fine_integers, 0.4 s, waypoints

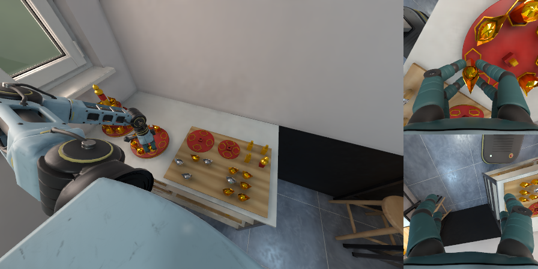R 299 -368 1121, 0 0 -100, 0 100 0, 112, tips 19 -66 131, 19 66 131, -19 66 131, -19 -66 131. L 273 500 836, 0 -1 -100, 52 86 0, 15, tips 19 15 131, 19 -16 130, -19 -15 130, -19 15 131. Base. Head 36 52. Camera 112 45 1455, 50 36 -79, 59 -81 0
29926,-36763,112074,-1,31373,59,11170,1858,-6590,13114,1857,6578,13118,-1857,6576,13119,-1857,-6575,13119,27326,50048,83551,8399,30222,-80,1484,1858,1540,13066,1857,-1564,13046,-1857,-1526,13042,-1857,1500,13063,0,0,0,6266,9071

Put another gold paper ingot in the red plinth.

29945,-36771,112074,1,31375,71,11170,1858,-6583,13117,1857,6567,13123,-1857,6567,13123,-1857,-6567,13123,27032,50960,81945,8039,30386,-2,1200,1858,1406,12987,1857,-1460,13078,-1857,-1447,13033,-1857,1337,12988,3,-5,-2,6256,9076
